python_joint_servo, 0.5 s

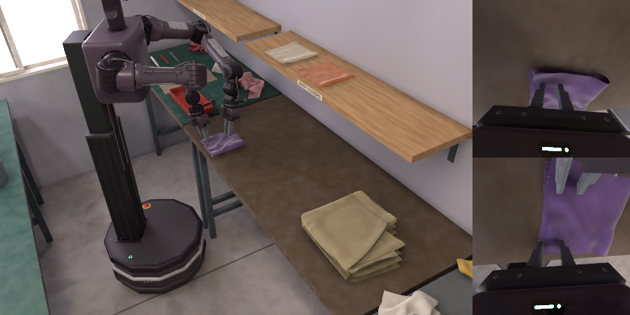R joints 81 -14 -120 89 -72 -17 156, 328 68 19, 19 -13 -97, 62 -76 22, 30. L joints 70 38 -100 89 -59 3 -10, 436 102 22, -13 -31 -94, 53 -83 20, 24. Torso joints 767. Base. Camera 646 -1655 1176, -8 80 -59, 100 5 -7
right.servo_j([1.410, -0.244, -2.097, 1.556, -1.259, -0.302, 2.726])
right.gripper.move(0.030)
left.servo_j([1.227, 0.662, -1.739, 1.558, -1.028, 0.046, -0.182])
left.gripper.move(0.024)
torso.move(0.767)
base.move(0.000, 0.000, 0.000)

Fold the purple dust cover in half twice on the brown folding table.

right.servo_j([1.404, -0.237, -2.105, 1.580, -1.265, -0.313, 2.742])
left.servo_j([1.221, 0.684, -1.739, 1.590, -1.025, 0.034, -0.178])
